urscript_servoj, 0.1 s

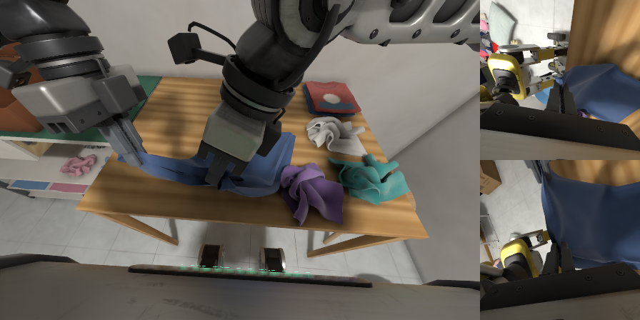R joints 102 22 -82 125 -69 69 27, 234 47 212, -18 38 -91, 95 -17 -26, 7. L joints 82 57 -58 130 122 -106 -17, 257 179 214, -28 -16 -95, 95 -17 -26, 5. Torso joints 321. Base. Head 3 55. Camera 112 4 423, 57 3 -82, 5 -100 0
servoj([1.7872, 0.3761, -1.4296, 2.1868, -1.1993, 1.2096, 0.4696]) # right
rq_move(240) # right
servoj([1.4270, 0.9938, -1.0142, 2.2741, 2.1341, -1.8543, -0.3041]) # left
rq_move(244) # left
set_torso([0.321])
set_base([0.000, 0.000, 0.0000])
set_head([0.0513, 0.9603])

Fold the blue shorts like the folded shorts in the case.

servoj([1.7823, 0.4009, -1.4221, 2.1636, -1.1845, 1.2329, 0.4237]) # right
rq_move(242) # right
servoj([1.4537, 0.9589, -1.0424, 2.2243, 2.1202, -1.8616, -0.3214]) # left
rq_move(251) # left
set_torso([0.320])
set_base([0.000, 0.000, -0.0001])
set_head([0.0533, 0.9599])
